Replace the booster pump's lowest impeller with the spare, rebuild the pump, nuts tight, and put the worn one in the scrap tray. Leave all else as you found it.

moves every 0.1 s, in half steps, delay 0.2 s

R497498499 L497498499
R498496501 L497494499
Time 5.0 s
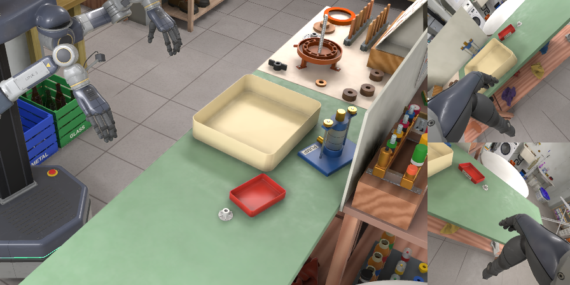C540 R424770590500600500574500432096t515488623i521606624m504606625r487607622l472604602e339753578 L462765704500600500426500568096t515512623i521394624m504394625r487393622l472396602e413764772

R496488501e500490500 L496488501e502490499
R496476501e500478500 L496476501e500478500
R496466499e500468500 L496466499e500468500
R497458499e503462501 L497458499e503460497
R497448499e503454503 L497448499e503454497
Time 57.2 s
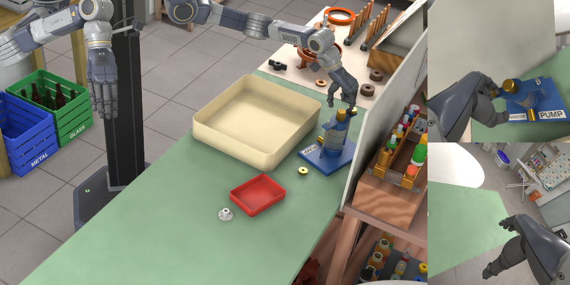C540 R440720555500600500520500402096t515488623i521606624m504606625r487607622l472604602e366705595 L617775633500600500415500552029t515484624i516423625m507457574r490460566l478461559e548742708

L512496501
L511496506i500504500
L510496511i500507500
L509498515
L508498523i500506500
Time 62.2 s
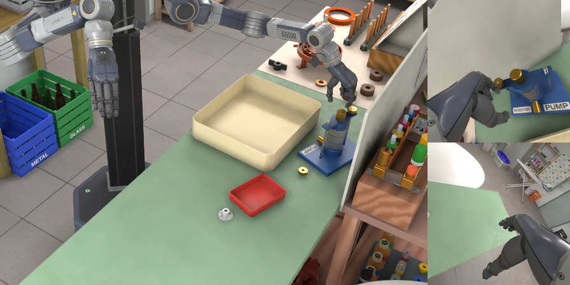C540 R440720556500600500520500402096t515488623i521606624m504606625r487607622l472604602e366705594 L617774640500600500414500551028t515484624i514425625m507457574r490460566l478461559e546743713

L503500474i501491501e509488482
L508500479i500489501
L513500485i500489501
L515498491i499490500
L514496496
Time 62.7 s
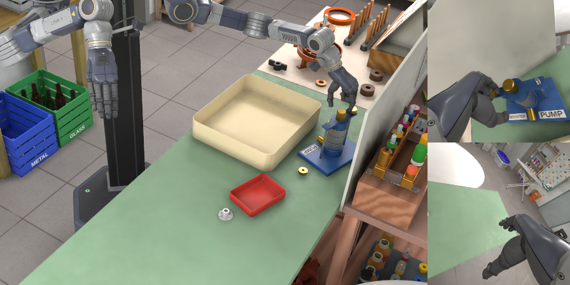C540 R440720555500600500520500402096t515488623i521606624m504606625r487607622l472604602e366705595 L616774633500600500415500552028t515484624i516425625m507457574r490460566l478461559e548742708

L512496501i499498499
L511496506i499504500
L510496513i499506500
L508498518i500506500
L506500523i500507500
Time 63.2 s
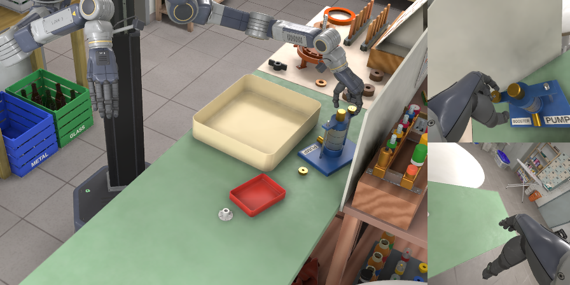C540 R440720555500600500520500402096t515488623i521606624m504606625r487607622l472604602e366705595 L621774632500600500415500552033t515484624i515417625m507457574r490460566l478461559e550740705

L505498529
L499498531i499509500
L492500530i499512499
L485500525i500513499
L482498517i502512499
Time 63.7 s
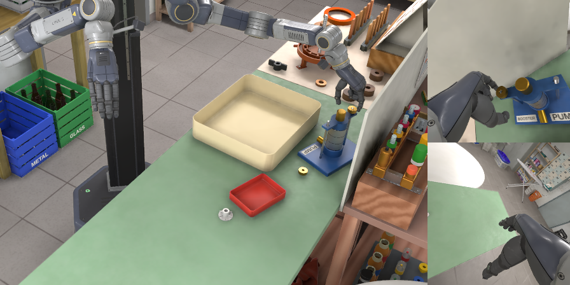C540 R441720555500600500520500402096t515488623i521606624m504606625r487607622l472604602e366705595 L623774638500600500414500552033t515484624i514416626m507457574r490460566l478461559e549741708

L481496511i502507499
L481498507i501504500
L484500503i500497501
L484498499i500494501e500498504
L485498491i500494500e501496502
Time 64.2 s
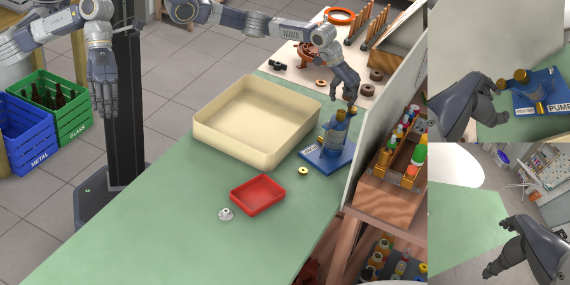C540 R440720555500600500520500402096t515488623i521606624m504606625r487607622l472604602e366705595 L619774641500600500414500552026t515484624i515429625m507457574r490460566l478461559e547743712

L484498485i500495500
L488498479i500495500
L492498473
L496498471i500493501
L503500472i500490501
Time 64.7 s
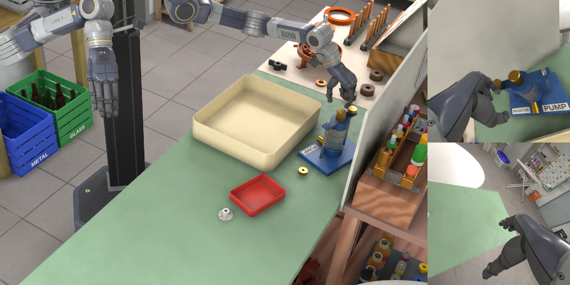C540 R440720556500600500520500402096t515488623i521606624m504606625r487607622l472604602e366705594 L616774640500600500414500551027t515484624i515427625m507457574r490460566l478461559e547743712

L509500476i500489501
L513500485i500488501
L515498493
L514498498
L513496500i499499500
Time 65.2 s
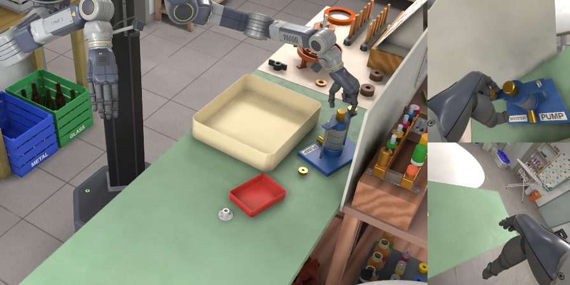C540 R440720555500600500520500402096t515488623i521606624m504606625r487607622l472604602e366705595 L618775632500600500414500552032t515484624i516418626m507457574r490460566l478461559e549742707

L511496506i499503500
L510496511i499505500
L508498516i500506499
L506498517i500507499
L502498514i500507499
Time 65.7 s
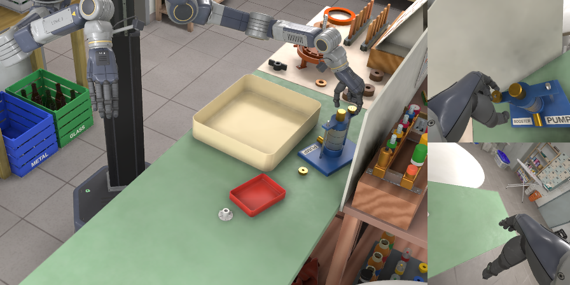C540 R440720555500600500520500402096t515488623i521606624m504606625r487607622l472604602e366705595 L622774633500600500415500552032t515484624i515417626m507457574r490460566l478461559e550740705

Li500508499
Li499509499
Li499510499
Li499511500
Li500512500
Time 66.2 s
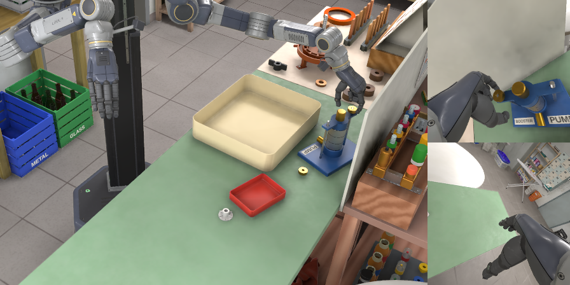C540 R441720555500600500520500402096t515488623i521606624m504606625r487607622l472604602e366705595 L623774634500600499415500552032t515484624i515417625m507457574r490460566l478461559e549740706

Li500513499
Li501514499
L495498513
L496498524i501515499
L492500530i501516498
